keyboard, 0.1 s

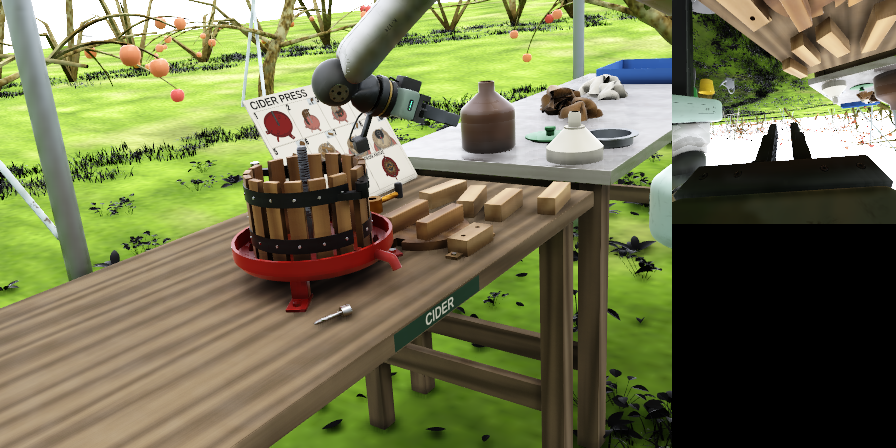R 176 217 1221, 86 41 31, -34 0 94, 18. Base. Camera 445, -3 30 95, 99 10 0

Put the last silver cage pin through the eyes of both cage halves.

> a1 s2 k1 q1 z18
